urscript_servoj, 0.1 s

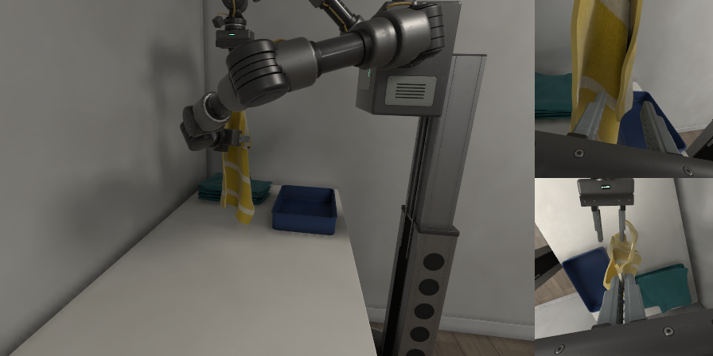R joints 136 -11 -131 79 -46 53 -78, 537 16 547, 0 0 -100, 99 -14 0, 4. L joints 74 32 -104 79 -11 57 -125, 515 52 343, -33 -93 -18, -94 34 0, 44. Torso joints 941. Base. Camera 283 1055 503, 13 -95 -27, -99 -14 3
servoj([2.3684, -0.1861, -2.2919, 1.3802, -0.8048, 0.9260, -1.3576]) # right
rq_move(245) # right
servoj([1.2912, 0.5669, -1.8133, 1.3874, -0.1938, 0.9936, -2.1884]) # left
rq_move(153) # left
set_torso([0.941])
set_base([0.000, 0.000, 0.0000])

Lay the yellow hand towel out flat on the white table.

servoj([2.3692, -0.1864, -2.2923, 1.3805, -0.8042, 0.9267, -1.3599]) # right
rq_move(255) # right
servoj([1.2816, 0.5513, -1.8074, 1.4036, -0.1896, 0.9599, -2.1843]) # left
set_base([0.000, 0.000, -0.0001])
